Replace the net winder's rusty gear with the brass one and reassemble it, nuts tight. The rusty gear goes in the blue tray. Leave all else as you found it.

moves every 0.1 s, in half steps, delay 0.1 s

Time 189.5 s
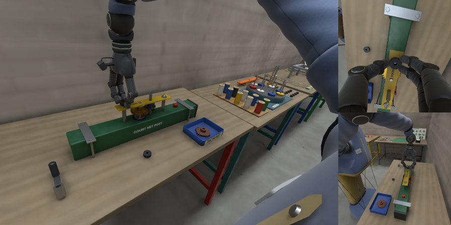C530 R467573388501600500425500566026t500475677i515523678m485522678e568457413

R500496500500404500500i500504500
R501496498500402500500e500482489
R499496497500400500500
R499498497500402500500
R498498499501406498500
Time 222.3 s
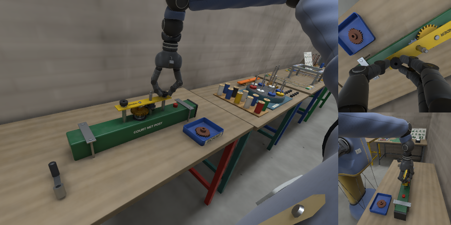C530 R506573418501600500400501503021t500478676i515522678m485521677e612465418

R500498496500596500500t500508497i500491497m500493498
R500496496500596500500i500492497m500494498e502512505
R499498497500596500500t500507497m500495498
R499498497502596501500t500507498i500493498e504512506
R501496498502572501500t500503499i500497499m500498499
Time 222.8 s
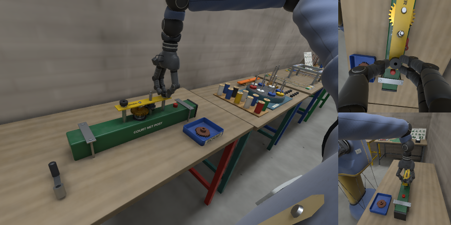C530 R505574418500600500438500579021t500477676i515521678m485520677e612468420

R502496496500538500500t500501500i500501500m500501500
R501496498500488500500t500499500i500502500m500502500
R501496498500440500500t500498500i500503500m500504500
R501496498500410500500t500497500i500504500m500505501
R500496500501402498500t500495500i500505500m500505501e499494497
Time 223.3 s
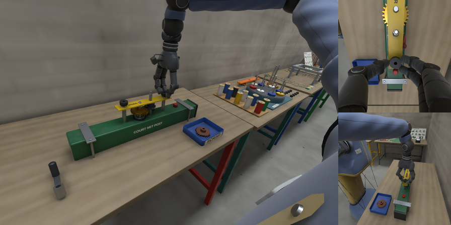C530 R506573418500600500436500577027t500475677i515525678m485523677e612468420

R498496499501402498500i500504500m500504501
R499496497500402500500i500502500e500490496
R499496497500404500500
R500496500500402500500m500501500e500490496
R498498499500402500500
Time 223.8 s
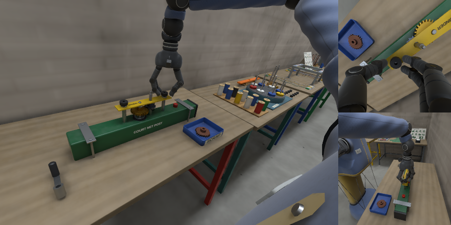C530 R506573418500600500400500498036t500470677i515529678m485528678e612466419

R496496498500404500500e498490495
R498496499503404499500
R499496497503404499500
R497498497500402500500e500492496
R497498497500402500500
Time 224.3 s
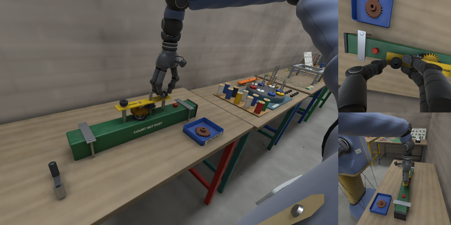C530 R505573418501600500438501422036t500470677i515529678m485528678e611463418

R499496497500402500500e498488495
R499496497500400500500
R497496497500398500500e496488494
R498500495501400498500
R498498495501400498500e494486493
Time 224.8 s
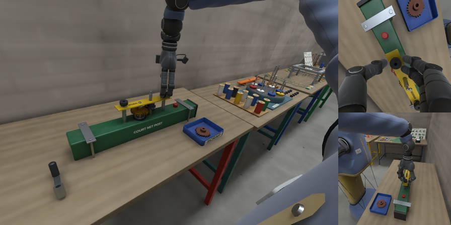C530 R505573418501600500524500403036t500470677i515529678m485528678e610459416

R497496497500398500500
R499496497500398500500e501486492
R500498496500400500500
R500496494500398500500e499486493
R500496496500398500500
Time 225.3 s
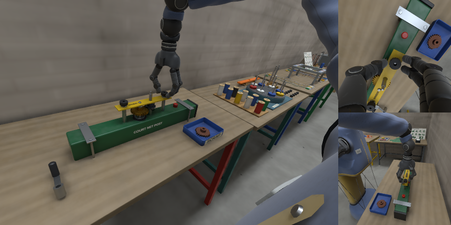C530 R504573418501600500592499461036t500470677i515529678m485528678e608454413

R500496496500400500500e499486491
R500498496500400500500
R500496496500398500500e498486490
R502496496500398500500
R502498496500398500500e499484491
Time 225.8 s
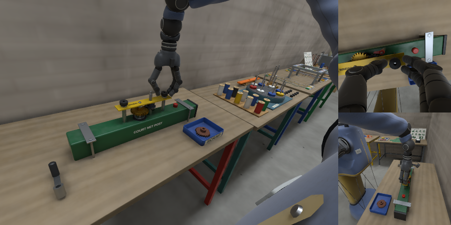C530 R505573418501600500587499550036t500470677i515529678m485528678e608450411

R502498496500398500500t500505500i500494500m500495500
R502498496500398500500
R500500496500414500500t500505500i500494500m500495500e497488492
R502500496500452500500i500498500m500499500
Rt500506498i500496499m500496499
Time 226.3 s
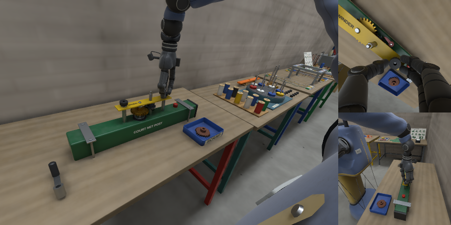C530 R505574417501600500521500598027t500474677i515523678m485523678e607445408

Rt500512495i500492497m500492497
Rt500517493i500487495m500488496
R499496497502516501500t500518493i500487495m500489496e506524516
R498496499502552501500t500519492i500485495m500489496e514546530
R498496499500586500500t500519492m500488496
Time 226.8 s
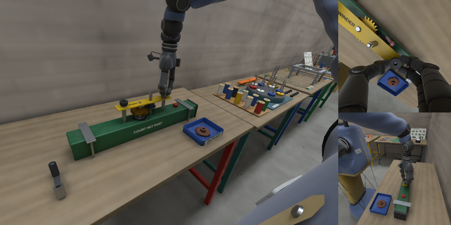C530 R505574417500600500527500596020t500478676i515521677m485519677e607446408

R498496499500600500500t500520492i500484494m500487496
R498494499500602500500i500485495m500489496e504522512
R498494499500602500500t500519492
R499496502500602500500t500518493i500487495m500490496e502518510
R499496502500600500500t500517494m500491497
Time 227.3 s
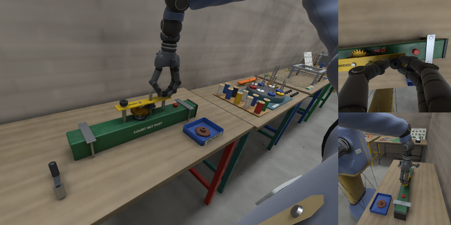C530 R504574417501600500592500540020t500477676i515521677m485519677e609454413

R499494502502598501500i500488496
R499496502502596501500t500516494e501502503
R501496503500598500500i500489496m500492497
R502494501500600500500t500515495e500508504
R501496503500602500500t500514495i500490497m500493498
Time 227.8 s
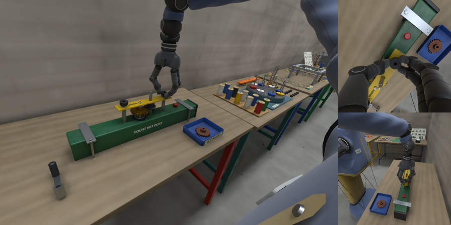C530 R504574418500600500589500455020t500477676i515521678m485519677e609456415

R502496501500602500500t500513495e503516508
R504496502500602500500i500490497m500493498
R504496500501602498500t500511496i500491497m500494498
R504496500501602498500e503516508
R504496500500602500500t500510496i500492497
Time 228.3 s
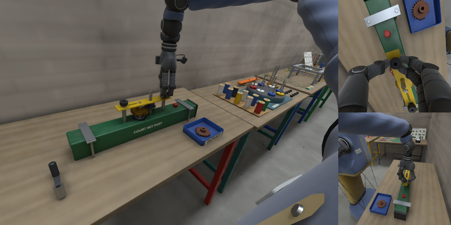C530 R504574418501600500519500402021t500478676i515521678m485520677e610460417

R505496498502604501500t500510497m500494498e506516507
R505496498500602500500i500491497
R503496497501602498500i500490497m500493498e501514507
R503496497500602500500
R502496496500602500500e501514507
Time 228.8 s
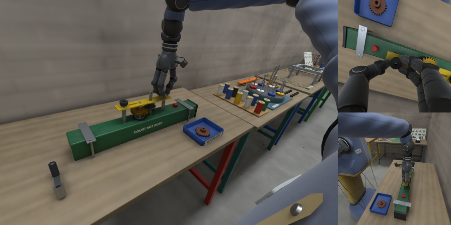C530 R505574419500600500433500426021t500478676i515522678m485521677e611464418

R503496497500602500500t500508497i500491497m500494498
R502496496501602498500t500506498i500493498m500495499e500514506
R502496496500598500500i500494498
R500496496500596500500t500505498m500496499e503508503
R500496496500594500500e501494498
